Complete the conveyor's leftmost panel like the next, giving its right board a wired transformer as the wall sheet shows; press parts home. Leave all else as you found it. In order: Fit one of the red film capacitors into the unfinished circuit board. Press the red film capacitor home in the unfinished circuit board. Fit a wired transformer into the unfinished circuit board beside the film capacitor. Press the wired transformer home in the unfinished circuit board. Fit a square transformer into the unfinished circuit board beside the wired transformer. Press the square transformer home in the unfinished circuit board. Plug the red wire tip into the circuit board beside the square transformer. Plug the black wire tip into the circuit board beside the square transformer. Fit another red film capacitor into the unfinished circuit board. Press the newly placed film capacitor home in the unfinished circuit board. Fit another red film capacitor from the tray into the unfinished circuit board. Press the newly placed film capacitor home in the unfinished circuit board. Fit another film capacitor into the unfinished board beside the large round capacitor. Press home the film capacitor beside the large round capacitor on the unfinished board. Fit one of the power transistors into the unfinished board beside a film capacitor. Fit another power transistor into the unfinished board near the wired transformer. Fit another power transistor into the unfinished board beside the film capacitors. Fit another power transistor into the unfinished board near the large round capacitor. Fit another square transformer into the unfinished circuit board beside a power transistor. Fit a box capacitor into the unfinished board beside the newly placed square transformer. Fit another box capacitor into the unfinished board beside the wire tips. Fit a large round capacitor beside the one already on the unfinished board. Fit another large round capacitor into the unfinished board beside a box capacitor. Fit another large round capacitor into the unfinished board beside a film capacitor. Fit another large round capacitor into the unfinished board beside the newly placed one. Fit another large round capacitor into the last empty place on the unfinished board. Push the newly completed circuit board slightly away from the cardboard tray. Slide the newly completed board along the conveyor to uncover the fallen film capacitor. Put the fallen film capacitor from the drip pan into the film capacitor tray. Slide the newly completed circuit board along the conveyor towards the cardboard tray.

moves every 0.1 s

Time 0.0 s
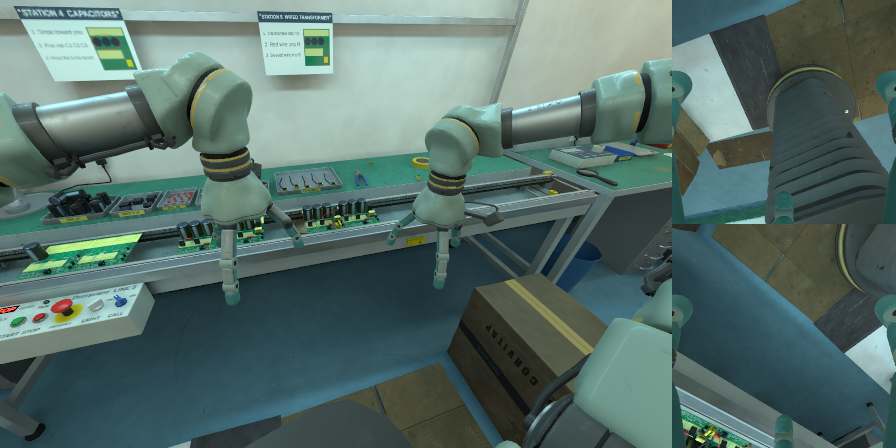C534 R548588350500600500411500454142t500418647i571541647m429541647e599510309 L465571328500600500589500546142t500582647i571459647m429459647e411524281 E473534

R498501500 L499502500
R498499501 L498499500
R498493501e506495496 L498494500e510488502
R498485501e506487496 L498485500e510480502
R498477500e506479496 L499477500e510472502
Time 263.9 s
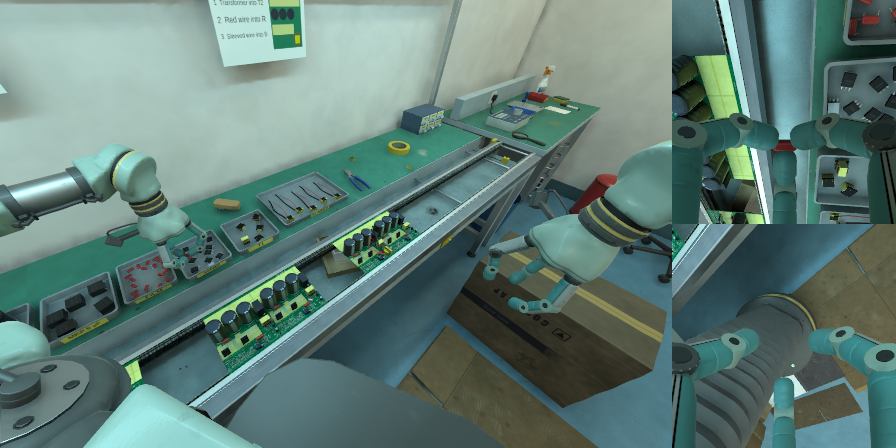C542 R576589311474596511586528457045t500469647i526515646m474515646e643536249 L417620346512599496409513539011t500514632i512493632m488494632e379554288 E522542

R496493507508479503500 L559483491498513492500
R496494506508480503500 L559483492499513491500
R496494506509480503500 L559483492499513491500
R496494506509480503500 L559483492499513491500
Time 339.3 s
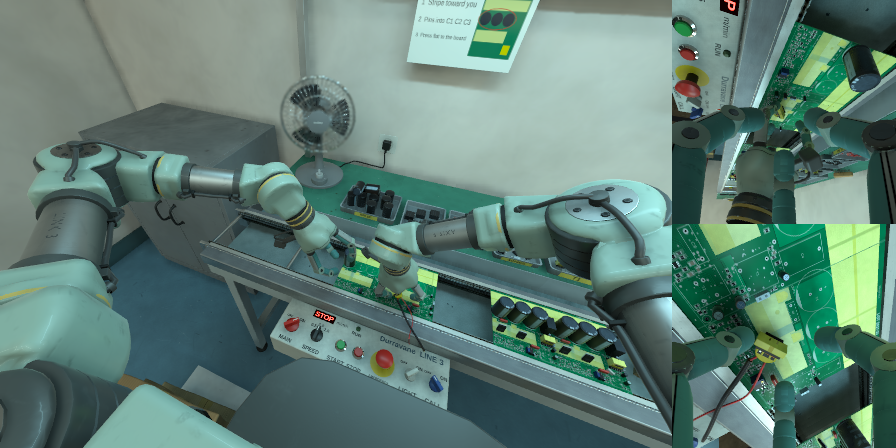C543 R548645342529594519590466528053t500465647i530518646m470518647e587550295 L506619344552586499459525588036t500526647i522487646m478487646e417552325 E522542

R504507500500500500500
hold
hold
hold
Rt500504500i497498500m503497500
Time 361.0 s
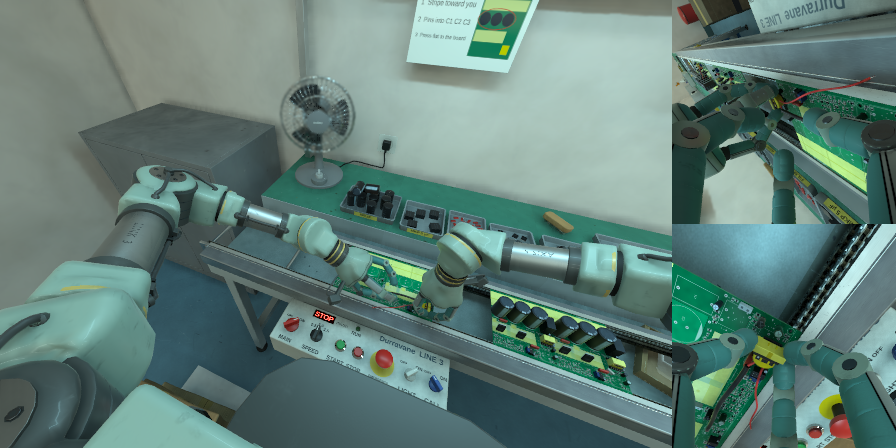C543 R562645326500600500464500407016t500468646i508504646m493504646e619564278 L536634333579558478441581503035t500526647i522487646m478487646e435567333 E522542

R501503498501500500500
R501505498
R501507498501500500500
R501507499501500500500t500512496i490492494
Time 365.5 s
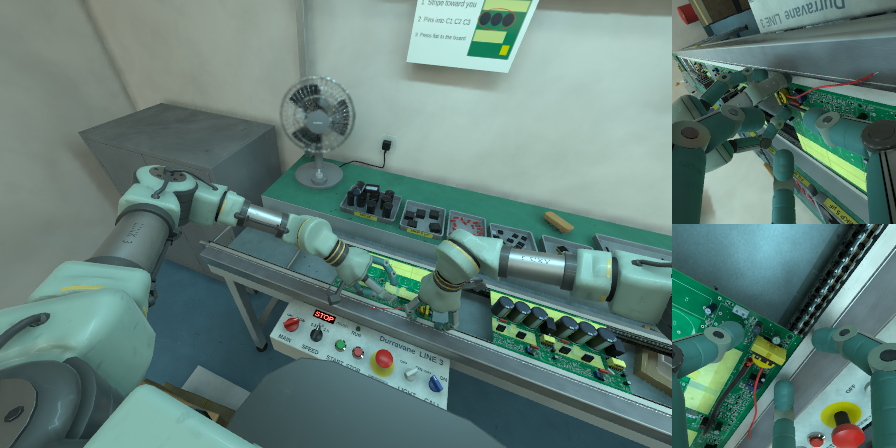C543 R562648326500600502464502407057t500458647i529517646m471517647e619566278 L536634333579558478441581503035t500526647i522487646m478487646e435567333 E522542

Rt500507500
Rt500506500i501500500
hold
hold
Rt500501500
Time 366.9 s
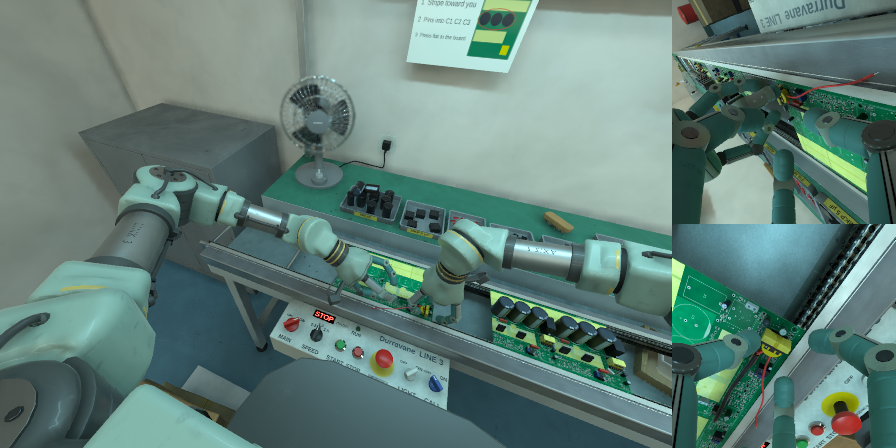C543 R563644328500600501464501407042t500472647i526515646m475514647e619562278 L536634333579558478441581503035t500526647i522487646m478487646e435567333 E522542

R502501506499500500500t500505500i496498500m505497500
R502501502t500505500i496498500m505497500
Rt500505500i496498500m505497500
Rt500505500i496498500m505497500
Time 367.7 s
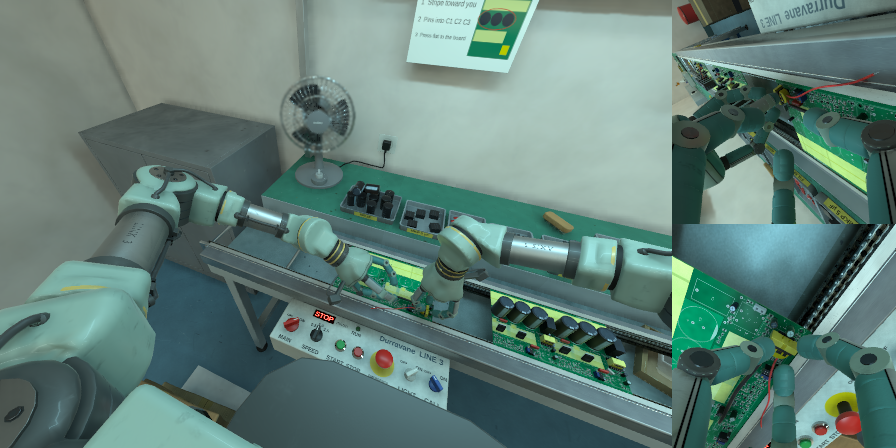C543 R563643329500600501464500407020t500483647i517510646m486508647e618562279 L536634333579558478441581503035t500526647i522487646m478487646e435567333 E522542

Rt500505500i496497500m505497500
Rt500505500i496498500m505497499
Rt500505500i496498500m505497499
Rt500505500i496498500m505497500
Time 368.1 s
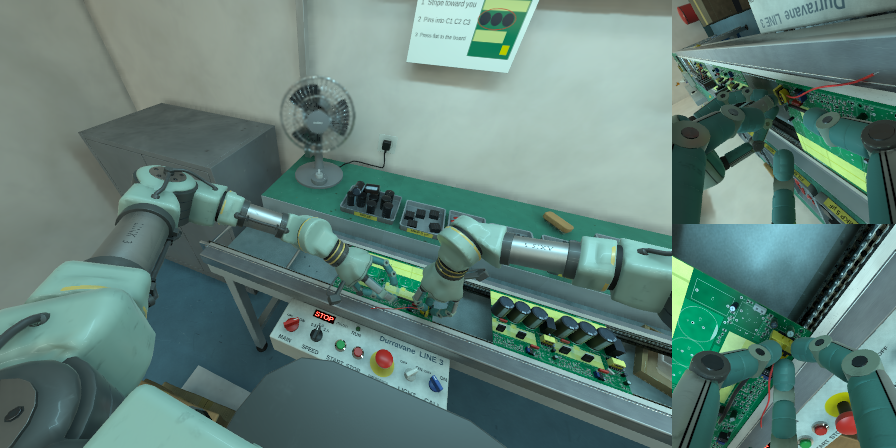C543 R563643329500600501464500407007t500490647i512507647m492505646e618562279 L536634333579558478441581503035t500526647i522487646m478487646e435567333 E522542

Rt500505500i496498500m504498500
Rt500505500i496497500m504498500
R501503499i495497500
R501505499i495497500
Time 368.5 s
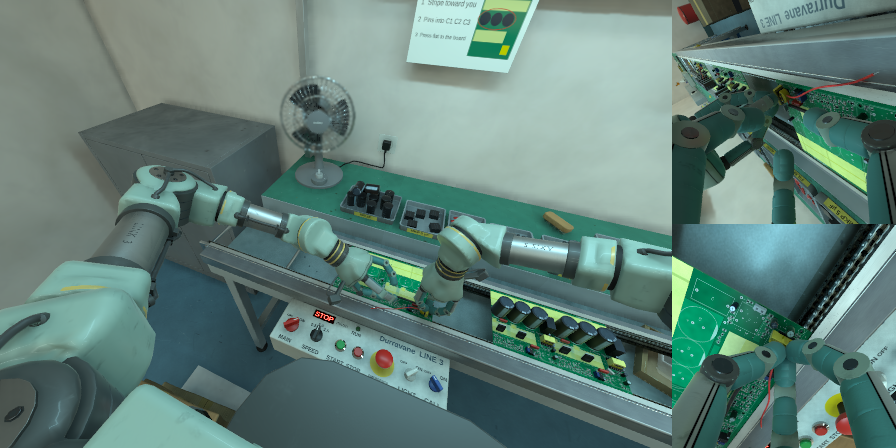C543 R563644329500600501464500407000t500493648i509505647m494505648e618562279 L536634333579558478441581503035t500526647i522487646m478487646e435567333 E522542

R501506499t500503499i495497500
R502506499t500505497i496498497m506496496
R502505499t500507497i495497496m507495496
R501505499t500519489i479488484m523486483
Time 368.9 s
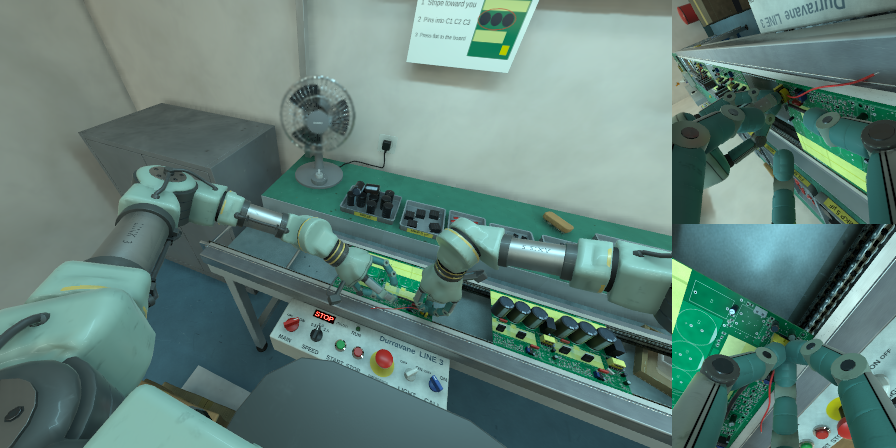C543 R563645329500600501464501407000t500494647i508504647m495505648e618563279 L536634333579558478441581503035t500526647i522487646m478487646e435567333 E522542

R501505498t500529480i467481470m534479468
Rt500536469i459477453m541474450
Rt500538466i457476447m543473444
Rt500537466
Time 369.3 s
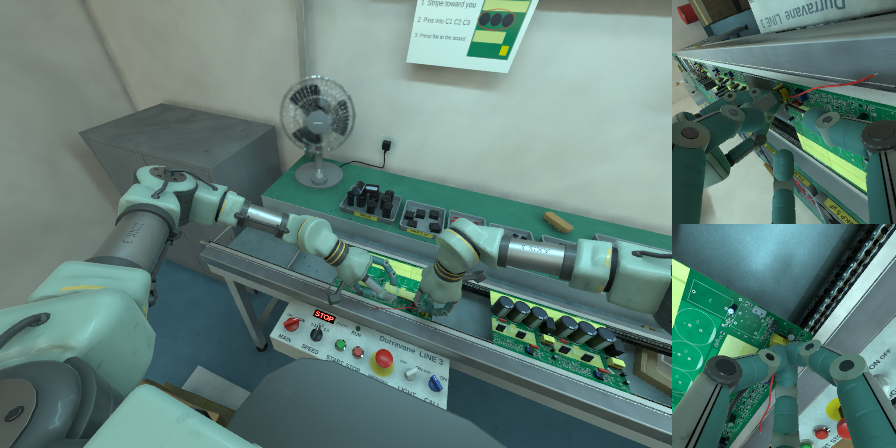C543 R563645329500600501464501407000t500497646i506504646m497505647e618564280 L536634333579558478441581503035t500526647i522487646m478487646e435567333 E522542

Ri459476449
hold
Rt500536467
R502505498
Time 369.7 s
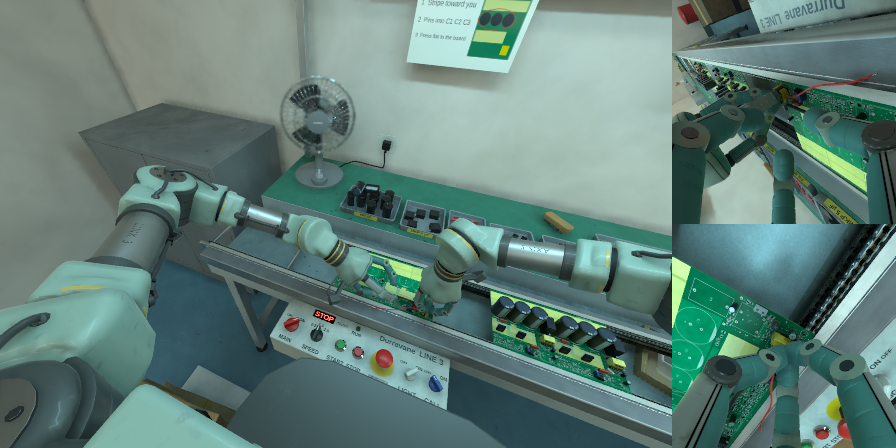C543 R563645329500600501464501407000t500497646i507503646m497506647e618564280 L536634333579558478441581503035t500526647i522487646m478487646e435567333 E522542

R502507498
R502508498
R502510498
R502512499
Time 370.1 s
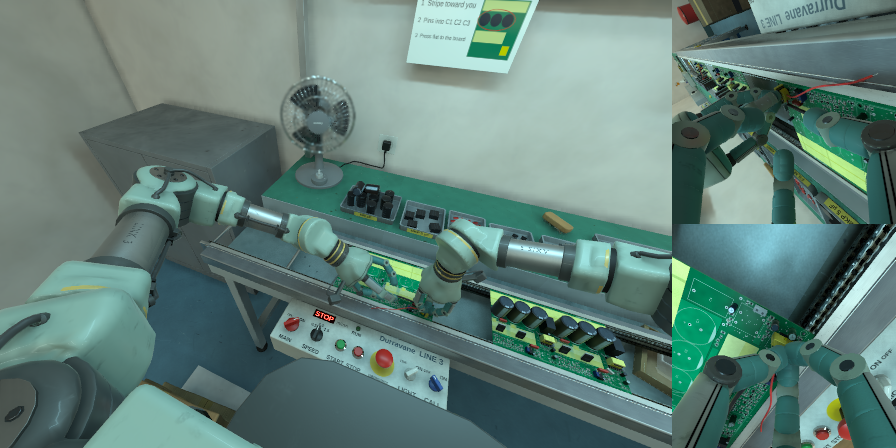C543 R563646330500600501464501407000t500497645i507503646m497506646e618564280 L536634334579558478441581503035t500526647i522487646m478487646e435567333 E522542

R502513499
R503514498499500500500
Rm541472446
hold
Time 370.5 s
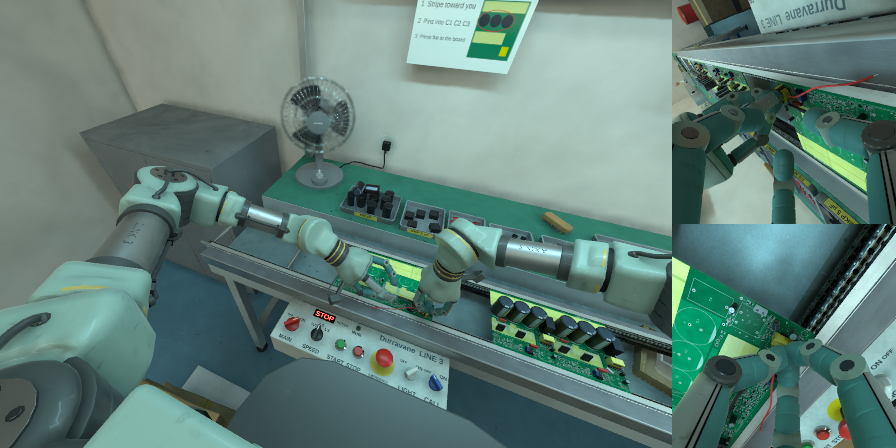C543 R563646330500600501464500407000t500497645i507503646m497506646e618564281 L537634334579558478441581503035t500526647i522487646m478487646e436567334 E522542

hold
R503509498
R503504498
R503498498
R503493498
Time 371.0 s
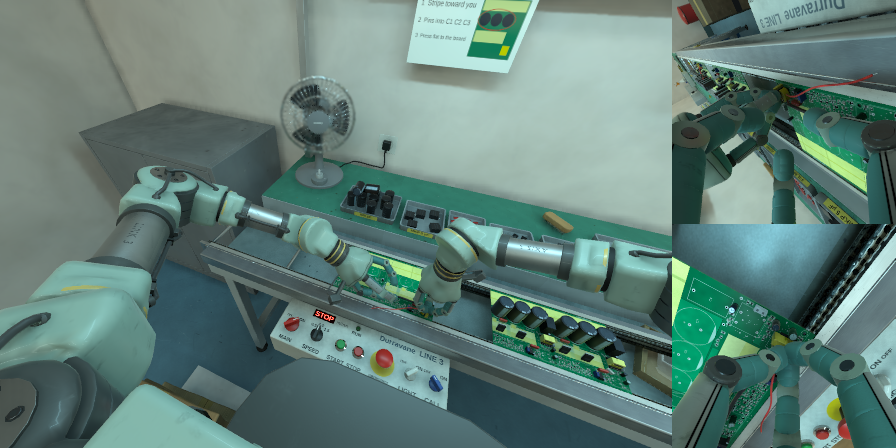C543 R563645329500600500464500407000t500497645i507503646m497506647e618564280 L536634333579558478441581503035t500526647i522487646m478487646e436567333 E522542

R502492498m541472445
Rm541472446
Rm541472445
hold
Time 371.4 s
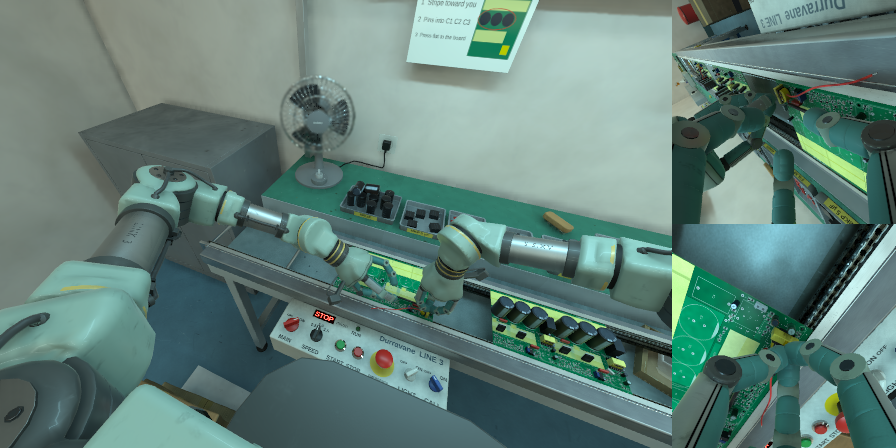C543 R563643329500600500464500407000t500497645i507503646m497506646e618562279 L536634333579558478441581503035t500526647i522487646m478487646e435567333 E522542

hold
hold
Rt500532473i462479458m538474455
R501495498t500527479i466482467m533477464 L502491496502501501500t500509500i507496500m492496500
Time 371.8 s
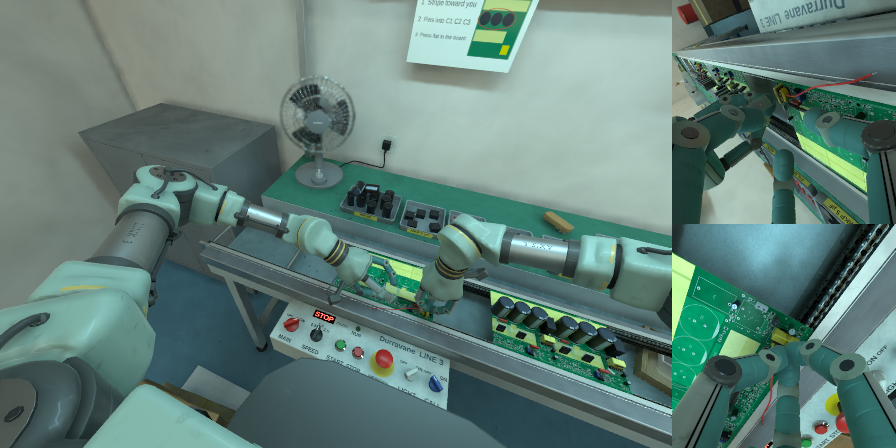C543 R563643329500600500464500407000t500497645i507503646m497506647e618562279 L536634333579558478441581503035t500526647i522487646m478487646e435567333 E522542

R502484498t500521484i472485476m528481473 L499474495505503502500t500517500i515491500m485492500
R502475498t500515488i479489483m521485481 L493465496511507504500t500523500i521488500m479488500
R502471498t500509493i486494490m514490489 L487471495517512506500
R504471496t500506495i489496492m511492491 L481483495521516509500t500510500i510494500
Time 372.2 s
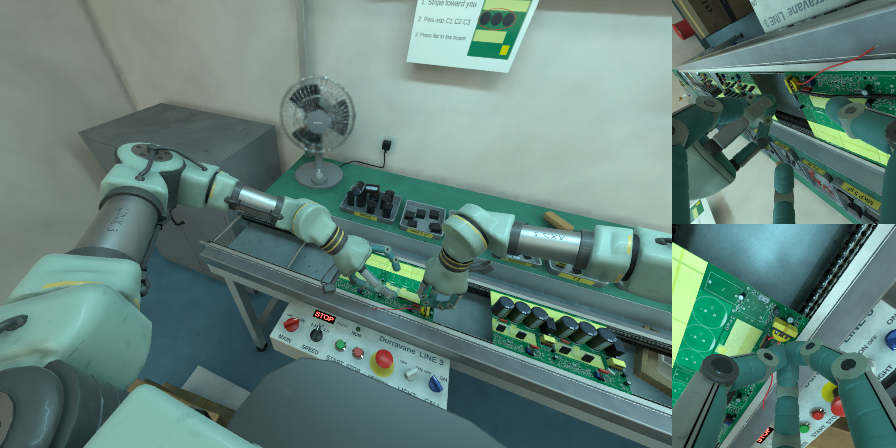C543 R563635329500600500464500407000t500496645i507503646m496506646e619557279 L533624333575563480440578519076t500547647i540477647m460477647e433555333 E522542

R507472493t500495499i500503498m499500497 L478489495523519510500
R510475489t500481500i512510501m485508500 L478489495523520510500
R513479484500499500500t500477501i516512502m481511501 L478489496522521510500
R516481482t500482501m483509502 L478489496521522510500
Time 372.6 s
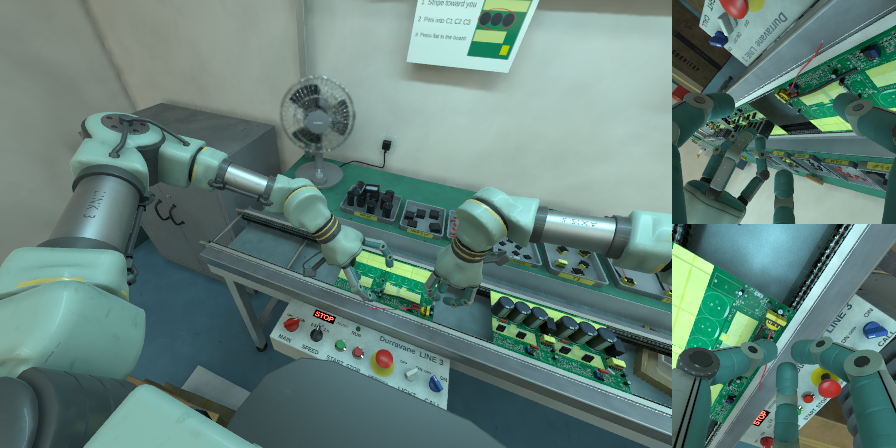C543 R565625326500600500464500407020t500481645i515510646m487511646e623550275 L523620333562577483443559557085t500550647i544475647m456475646e431543331 E522542

R518482480t500492501i508504501 L477490496521524511500
R518482480t500499500m497500500 L477489497520525511500
R518483480500499500500t500501501i500499500 L477489497519526511500
R518483480 L477489497517527511500e471495486
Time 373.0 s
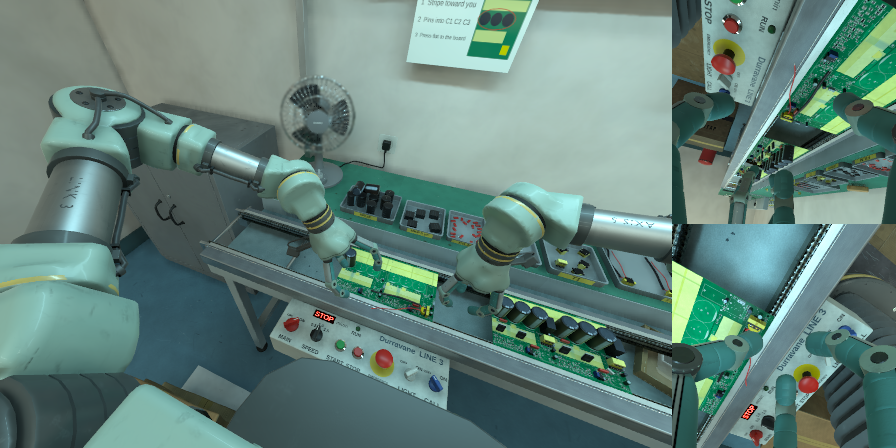C543 R571618319500600501465501406038t500473646i523514647m477515647e630545268 L513616333546588487460533585085t500550647i544475647m456475646e430535329 E522542

R518483480t500501501i499499500m501499500 L477490497516528512500
R518483481499499500500t500501500i499499500m501499500 L477490498515528512500
R518483481t500501500 L477490498514529512500e472496486
R518483480m500499500 L477489498512529513500e472497486
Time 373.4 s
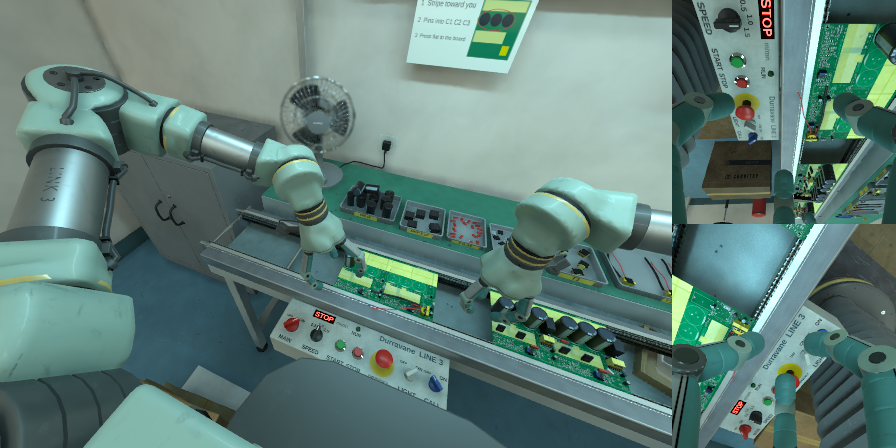C543 R576612313500600500466500406036t500474647i522514647m478514647e636541261 L504613333531595491486514598085t500550647i544475647m456475646e429529328 E522542

R518483480t500501500i499499500m500498500 L477489498511530513500e473496486
R517483480500499500500t500501500 L478489498510530513500e473498487
R518482480 L478489498508531514500e473496487
R517485482500499500500 L480491498506528513500e474499488
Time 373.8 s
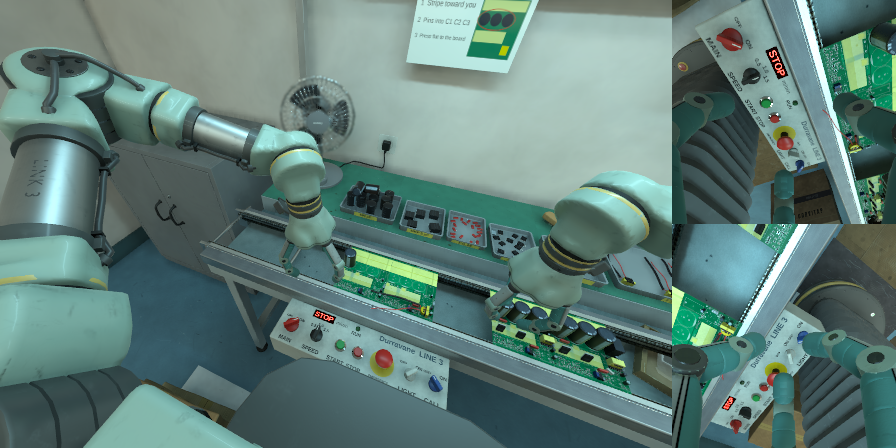C543 R582605305500600500467500406034t500475647i521513647m478512647e641537252 L495608332513599496523501597085t500550647i544475647m456475646e430524326 E522542

R514488486 L484493499504522511500e473503489
R510493491 L490495499503514507500e471509490
L496498500501507504500e470511491
R503500498
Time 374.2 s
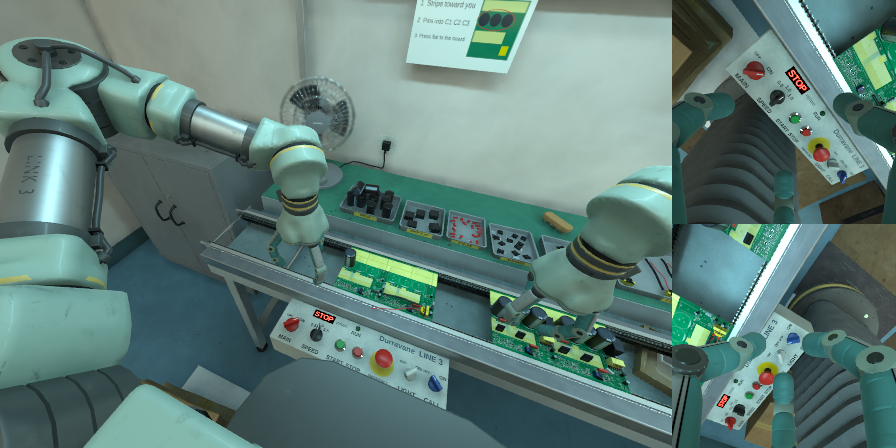C543 R586601301500600500467500406033t500475646i521513647m478512647e643535247 L488605332500600500548500588085t500550647i544475647m456475646e430523326 E522542

hold
hold
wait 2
R502501500
R503501501 L503500499
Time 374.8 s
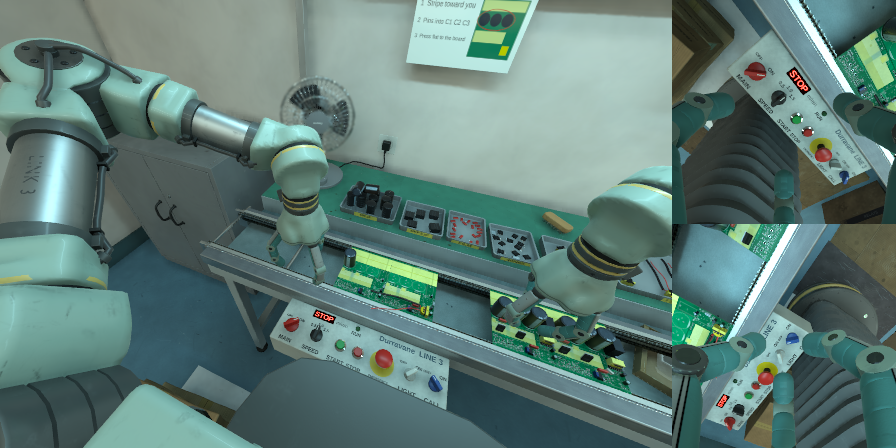C543 R586601301500600500467500406033t500475646i521513647m478512647e643535246 L488606332500600499549501587085t500550647i544475647m456475646e430523326 E522542

hold
hold
L503501499
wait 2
L502500500 B500500499
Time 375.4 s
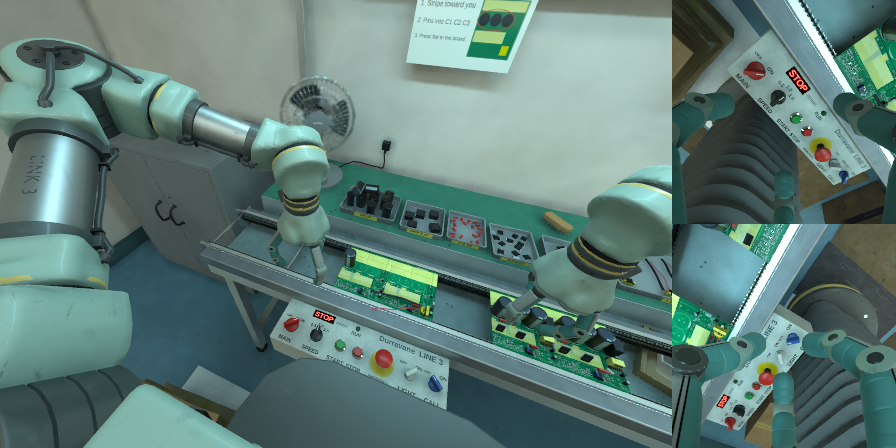C543 R587601301500600500467500406033t500475646i521513647m478512647e643535246 L488606332500600499549501587085t500550647i544475647m456475646e431523326 E522542

B500497493
B501492481
B501487467
B501482453
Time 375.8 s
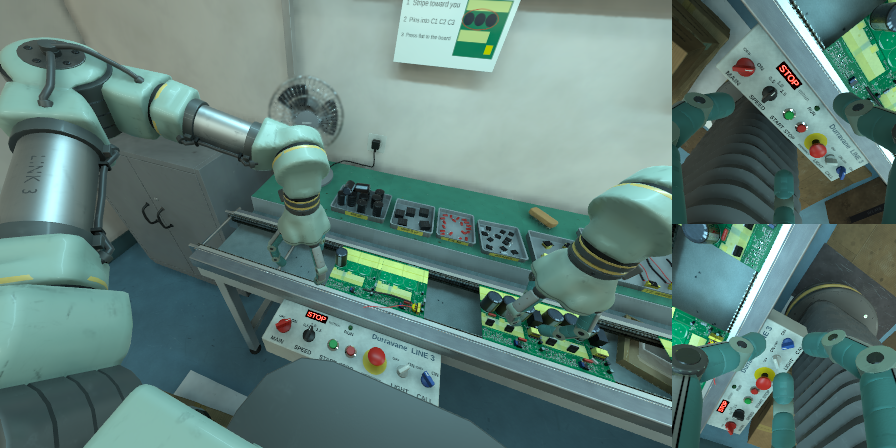C543 R587601301501600500467500406033t500475646i521513647m478512647e646535244 L489606332500600499548501587085t500550647i544475647m456475646e435523327 E522542

B502477442
B502473433
B501471428
B501470424
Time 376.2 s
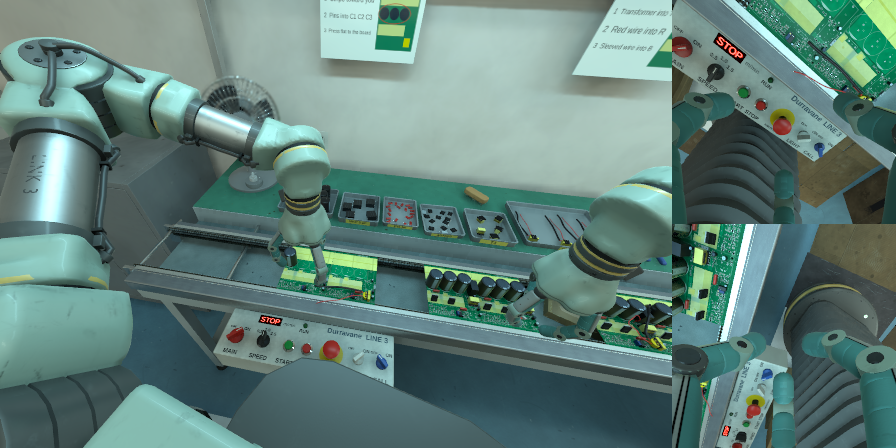C543 R587601300500600500467500406033t500475646i521513647m478512647e643535245 L489606332499600499549501587085t500550647i544475647m456475646e431523325 E522542

B501470423
B501470425
B501472430
B502472434
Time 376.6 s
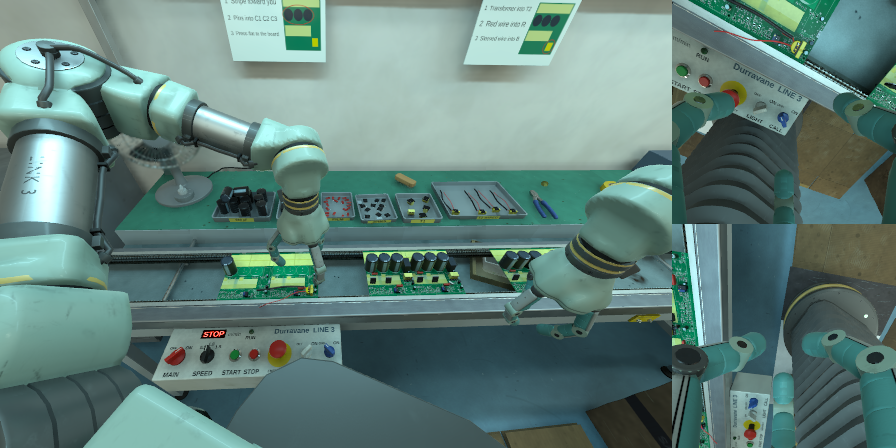C543 R586601302499600501467501406033t500475646i521513647m478512647e642536246 L487605333499600500549501587085t500550647i544475647m456475646e432524330 E522542

B503474442
B503482459
B502491474
B501498488
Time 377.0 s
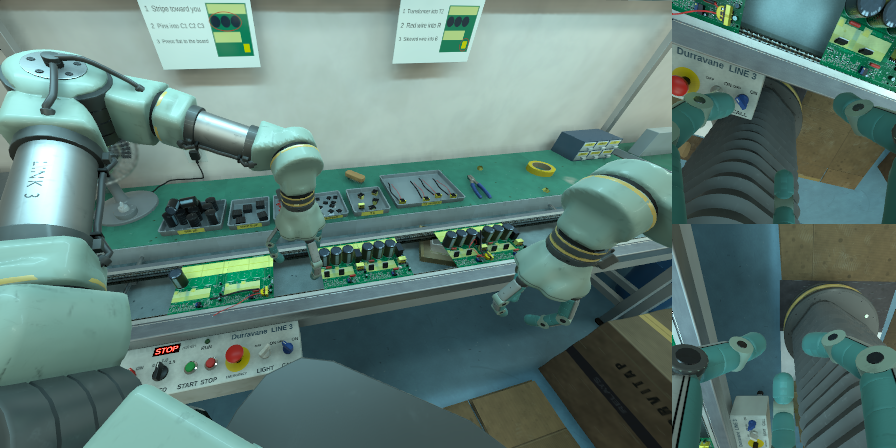C542 R582603308499600500467500406033t500475646i521513647m478512647e634536259 L484607339499600499548502588085t500550647i544475647m456475646e422527332 E522542

B502502492
B507503486
B514504472
B522504458
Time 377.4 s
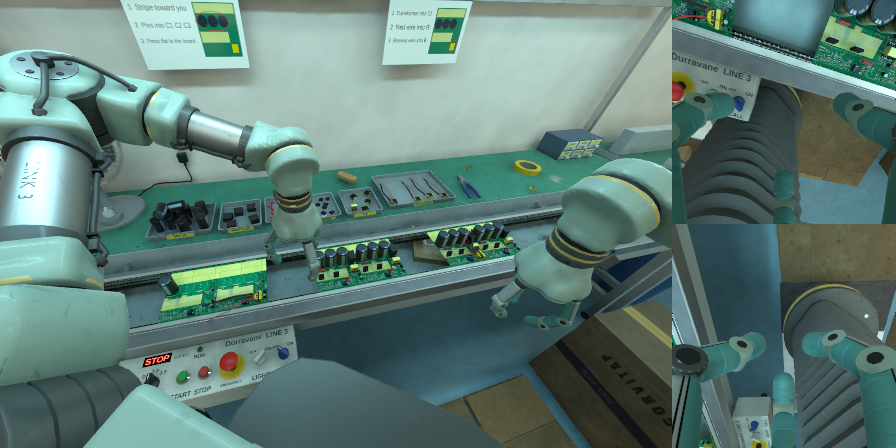C541 R583601308501600501468502405033t500475646i521513647m478512647e639536261 L485606339501600500548499588085t500550647i544475647m456475646e426527335 E522542

L511504508 B530504446
B537503437
B541504431
B542503425
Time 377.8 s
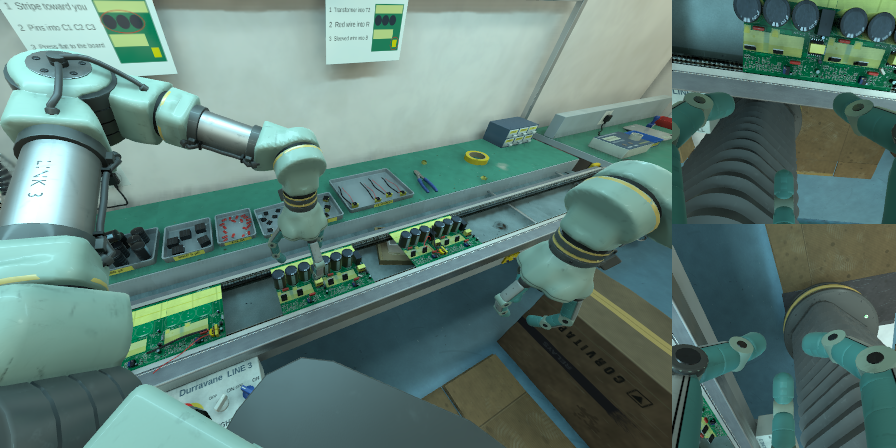C542 R584603308500600500467500406033t500475646i521513647m478512647e637537258 L486607339499600499549501587085t500550647i544475647m456475646e426527333 E522542

B543504422
L499499498501500500500 B543504422
B541504425
B538502430
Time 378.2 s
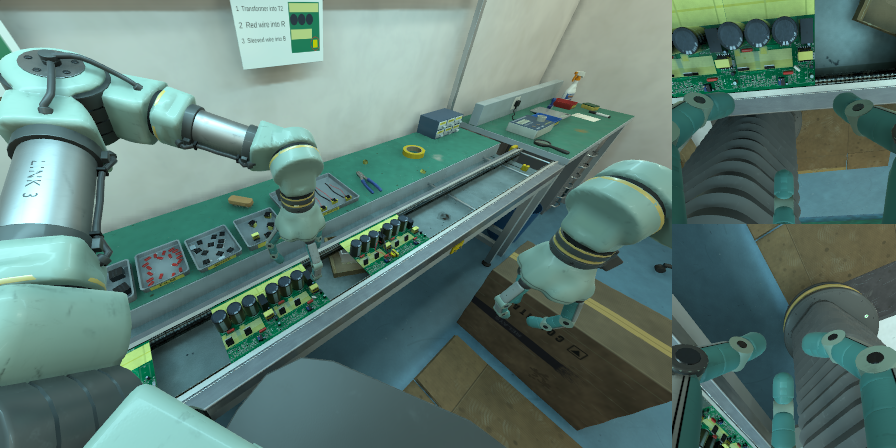C542 R583602306500600500467500406033t500475646i521513647m478512647e635536257 L485607338499600500549501587085t500550647i544475647m456475646e423526331 E522542

B536499436
B533496443
B523499458
B513502472
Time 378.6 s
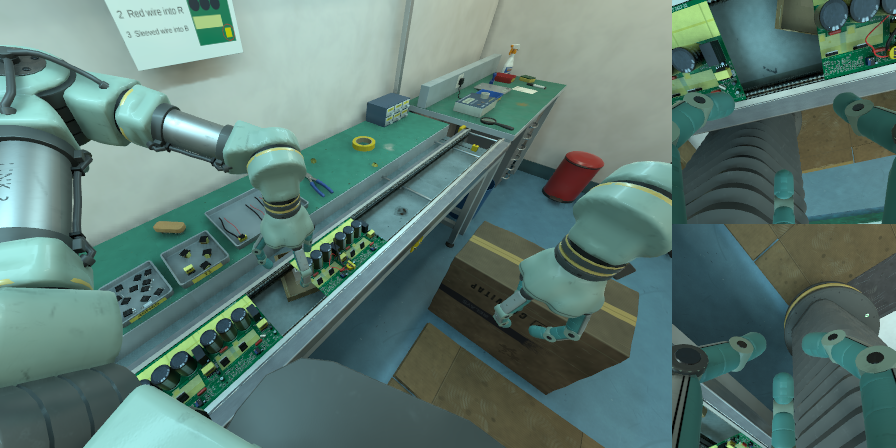C544 R577601296500600500467500406033t500475646i521513647m478512647e630532241 L478606327499600499548501588085t500550647i544475647m456475646e411523314 E522542

B504503484
hold
L500504500
hold
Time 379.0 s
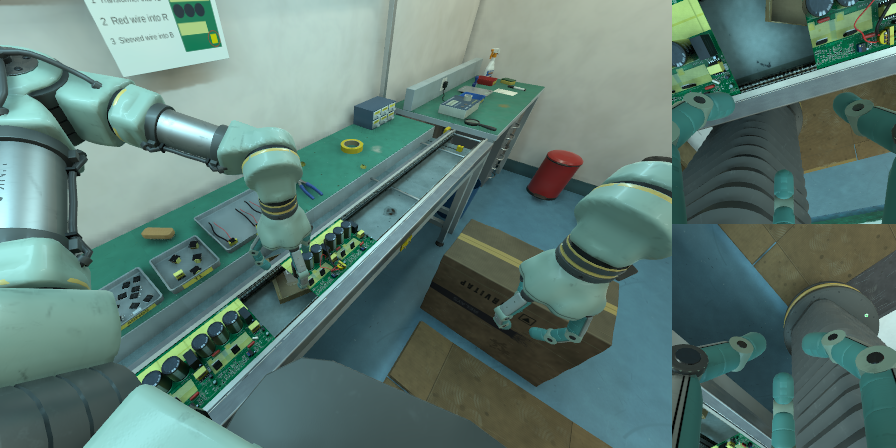C544 R577600297500600501467501406033t500475646i521513647m478512647e631532246 L478605328500600500548500587085t500550647i544475647m456475646e411524318 E522542

hold
hold
hold
hold
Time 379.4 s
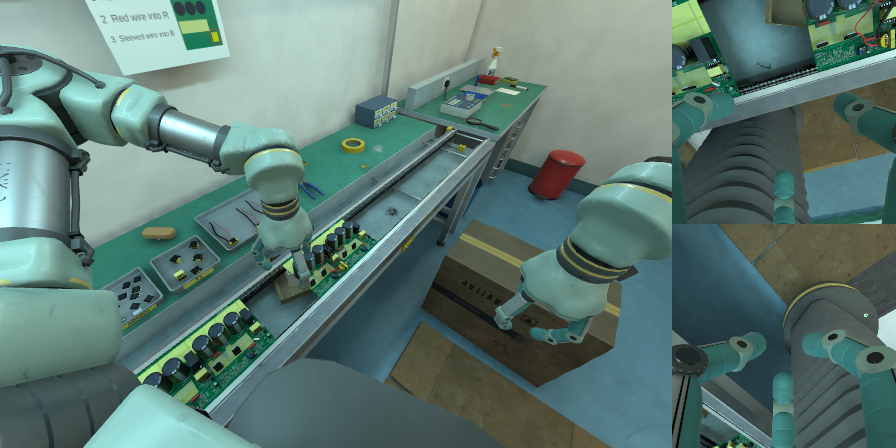C544 R577601296500600500467500406033t500475646i521513647m478512647e631532244 L478606328500600500548500587085t500550647i544475647m456475646e411524317 E522542

L501500496
hold
hold
hold
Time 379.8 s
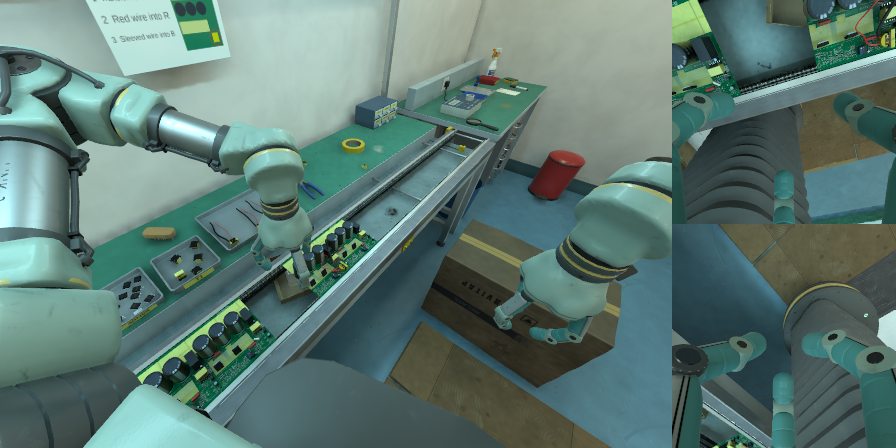C544 R577601297500600500467500406033t500475646i521513647m478512647e631532245 L478605328500600500549500587085t500550647i544475647m456475646e411524317 E522542

L481505504500495500500
L461509511500490500500e468526490
L446511516500487500500e456537484
L445512517500487500500e460537483
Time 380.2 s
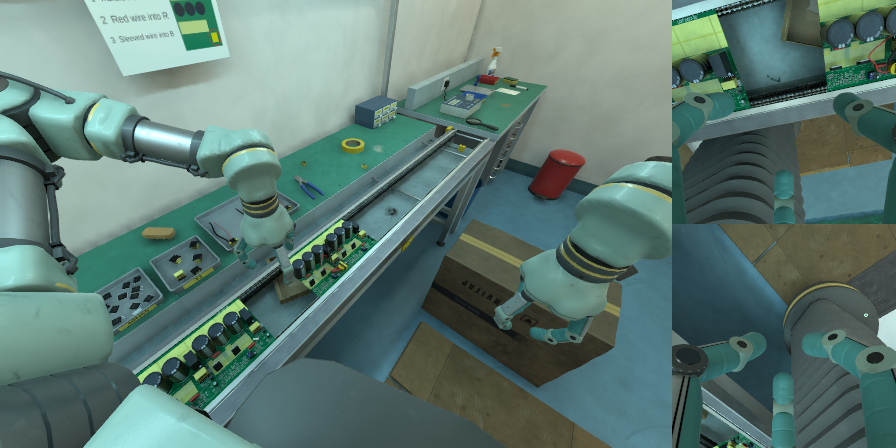C544 R577601297500600500467500406033t500475646i521513647m478512647e631532245 L467608332500600500540500592085t500550647i544475647m456475646e399530312 E522542

L446511517501486501500e468530483
L447511517501486501500e475528484
L448511517500486502500
L447511517500487501500
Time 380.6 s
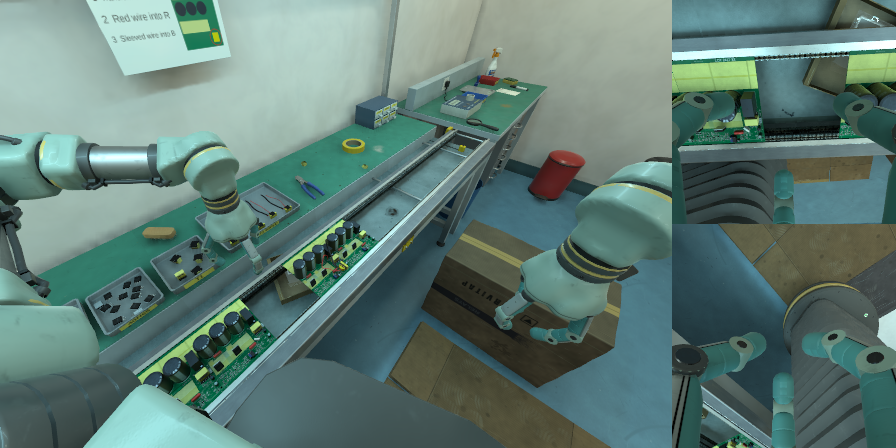C544 R577601297500600500467500406033t500475646i521513647m478512647e631532244 L447612339500600500523500597085t500550647i544475647m456475646e384542301 E522542

L446511517500487501500
L445510517500487501500
L446510516500487501500
L446510516500487501500
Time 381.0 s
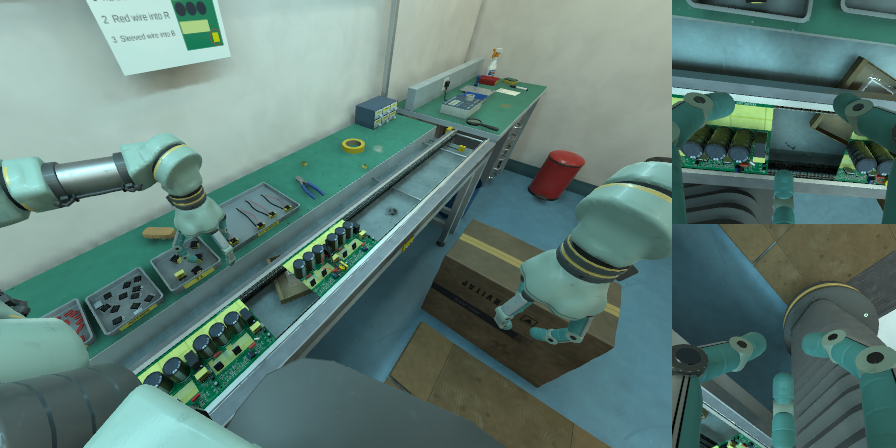C544 R577601297500600500467500406033t500475646i521513647m478512647e631532244 L427616347500600500506500600085t500550647i544475647m456475646e376549291 E522542

L446510516501486501500
L446509516500486501500
L446509515500487501500
L446509515500487501500
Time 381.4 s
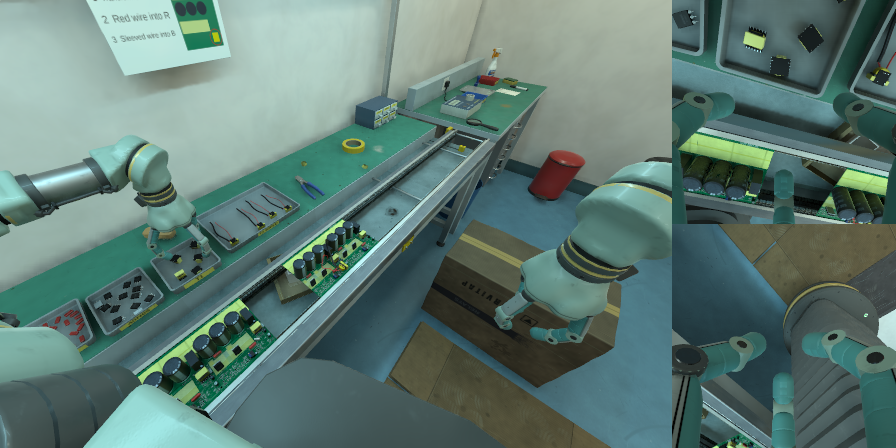C544 R577601297500600500467500406033t500475646i521513647m478512647e631532244 L407620354499600500489500599085t500550647i544475647m456475646e372554285 E522542

L446509514500487501500
L448509514500487501500
L457507511500489500500
L468505507500492500500
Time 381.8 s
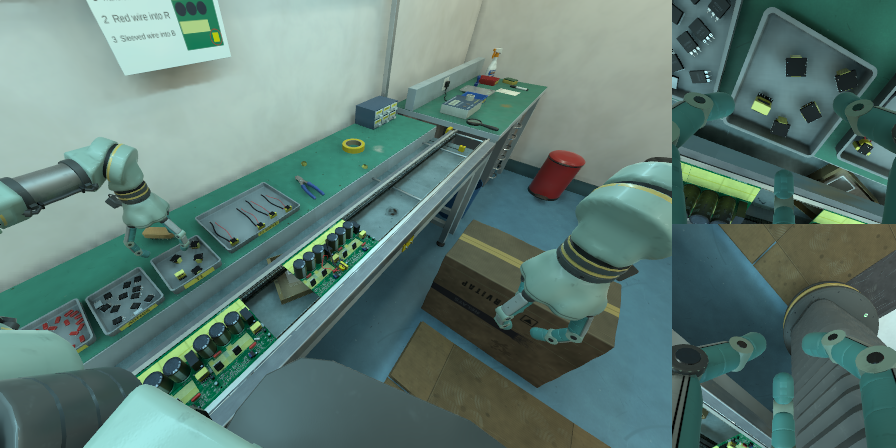C544 R577601297500600500467500406033t500475646i521513647m478512647e632532244 L388624360499600500472500596085t500550647i544475647m456475646e372555285 E522542

L482501502
L493499498500498501500
L499498495
hold
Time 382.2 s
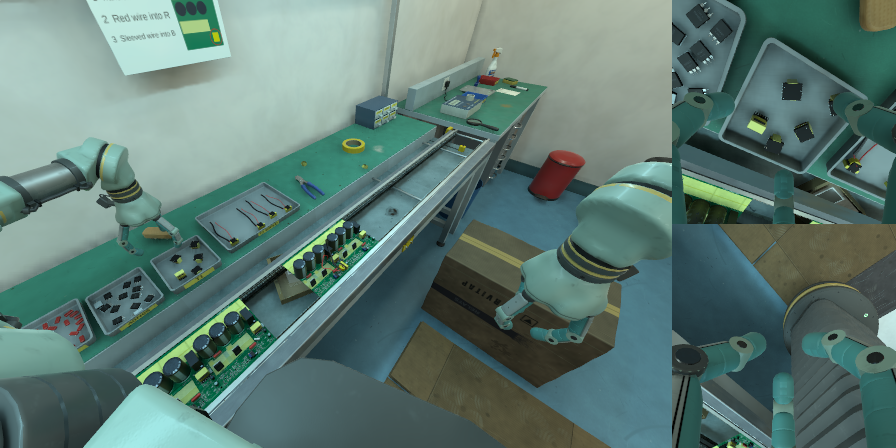C544 R577601297500600500467500406033t500475646i521513647m478512647e632532244 L383625362499600500468499595085t500550647i544475647m456475646e373554286 E522542

hold
L500503495499503500500t500492500i493504500m507504500
L499508497499505500500t500488500i490506500m510506500
L499512498499507500500t500488500i490506500m510506500
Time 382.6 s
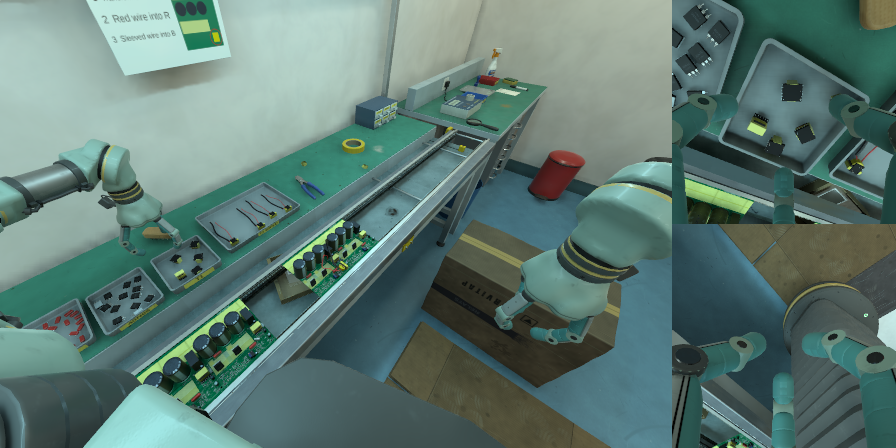C544 R577601297500600500467500406033t500475646i521513647m478512647e632532244 L383627363499600500471500596074t500544647i539477647m461477647e373554286 E522542

L498512498500506499500t500488500i490506500m510506500
L499511498500507499500t500487500i489506500m510506500
L499511498500506499500t500487500i489506500m510506500
L499511498499507500500t500494500i491505500m510505500
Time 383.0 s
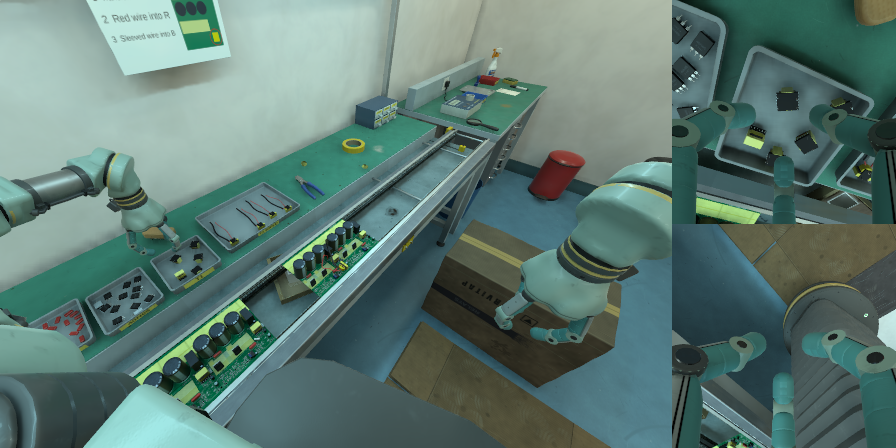C544 R577601297500600500467500406033t500475646i521513647m478512647e632532244 L382632364500600500479500598046t500529647i527484647m472484647e374554288 E522542

L498511498499506500500t500496500i495503500m504502500
L499507497499504500500i499501500
Lt500494498i495503498m504503498
Lt500499500i499501500m502501500
